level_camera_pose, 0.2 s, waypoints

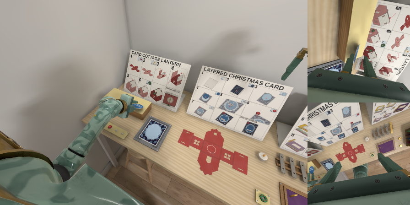R 462 242 315, 0 100 0, 79 0 -62, 110. L -107 543 508, 36 65 67, 32 -76 56, 28. Base. Head 29 46. Camera 659, 0 72 70, 100 0 0
R615560329500600500579500438110 L473636377536565567532424556028 B500500500 E500500

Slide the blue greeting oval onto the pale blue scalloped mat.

hold
